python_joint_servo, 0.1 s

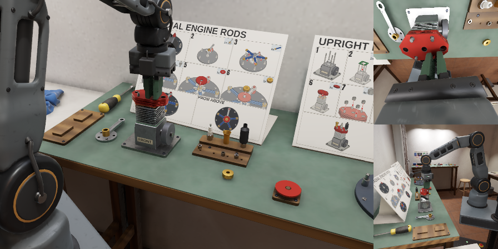R joints -23 10 107 0 63 167, 431 159 161, 0 0 -100, 60 -80 0, 9. Torso joints 462. Base. Camera -5 -469 488, 57 66 -48, 76 -65 2
arm.servo_j([-0.407, 0.167, 1.871, -0.004, 1.108, 2.912])
arm.gripper.move(0.009)
torso.move(0.462)
base.move(0.000, 0.000, 0.000)

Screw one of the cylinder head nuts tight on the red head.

arm.servo_j([-0.408, 0.167, 1.871, -0.004, 1.108, 2.903])
arm.gripper.move(0.019)
